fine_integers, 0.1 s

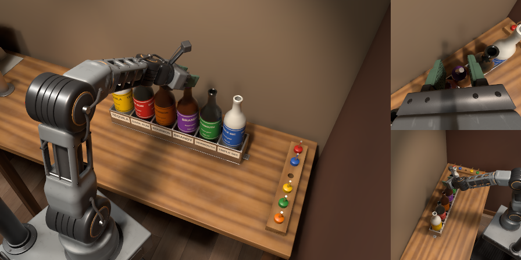R 571 83 1119, 81 -15 -57, -18 -98 0, 45. Camera -84 -461 1844, 52 40 -76, 62 -78 1
57139,8256,111943,27043,-2521,14111,4499

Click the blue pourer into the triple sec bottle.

57002,8291,111737,27046,-2512,14091,4499
